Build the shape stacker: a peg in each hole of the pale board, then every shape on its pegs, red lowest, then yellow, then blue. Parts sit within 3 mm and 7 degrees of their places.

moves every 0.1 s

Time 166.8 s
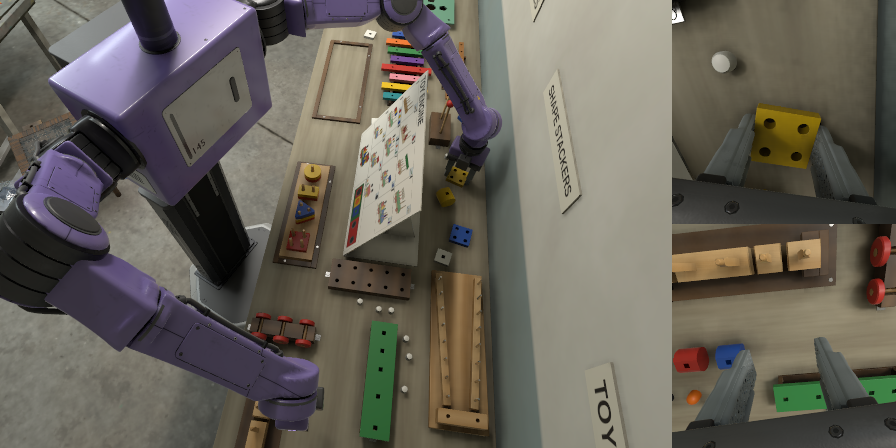C560 R483700268500600500506500600056e426588292 L588735424500600500587500451051e533629463

L495440493500495500500e494466520
L491432490500495500500e492466521
L488428485500495500500e491466518
L485428482500495501500e490466513
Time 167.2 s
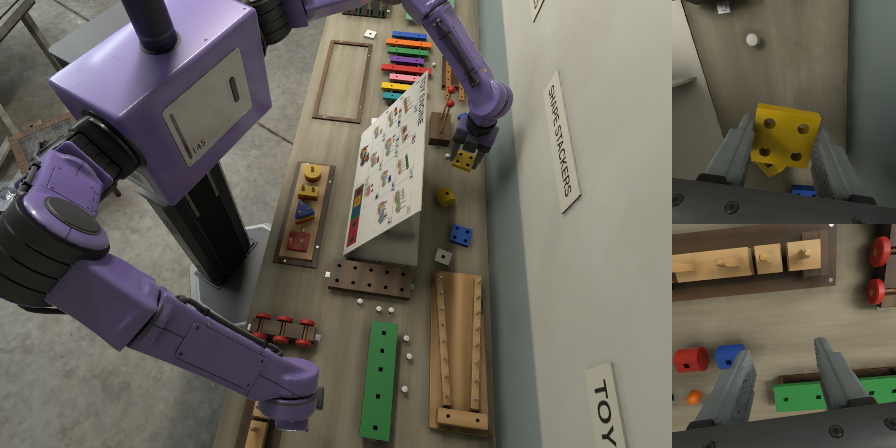C560 R483700268500600500506500600056e426588292 L586710420501600499590499457051e530616471

L482430479500496501500e490467508
L479432476501496501500e490469504
L476433474501496501500
L473434472501496501500
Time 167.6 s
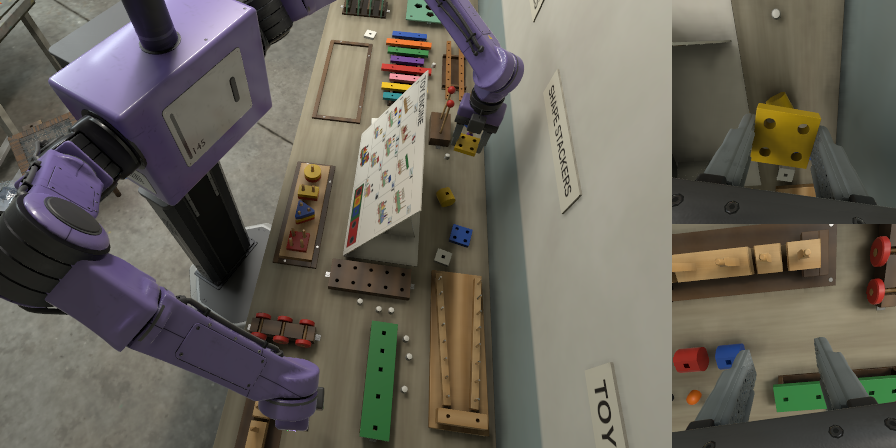C560 R483700268500600500506500600056e426588292 L579688413501600500592499461051e526604473

L469437470500496500500
L465441468500496500500
L459447466500496501500e488471490
L453454465500496501500e488473488
